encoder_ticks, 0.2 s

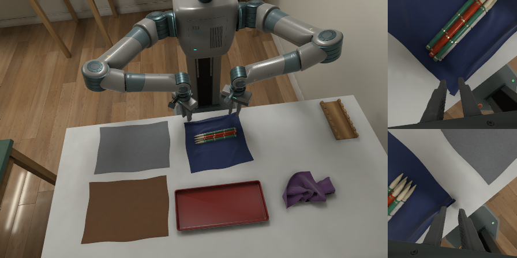R joints 102 38 -107 132 -90 76 -37, 445 -153 901, 0 0 -100, -78 -63 0, 27. L joints 107 27 -109 124 96 -72 61, 469 83 922, 0 0 -100, -54 -84 0, 26. Torso joints 663. Base. Camera 1136 -133 1934, -51 1 -86, 11 99 -6
3205,2483,826,3547,1026,2918,1627,27,3261,2355,804,3460,3139,1224,2740,26,663,0,0,2048

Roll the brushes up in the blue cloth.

3206,2481,820,3542,1025,2914,1488,24,3258,2358,795,3478,3127,1232,2849,23,664,0,0,2048
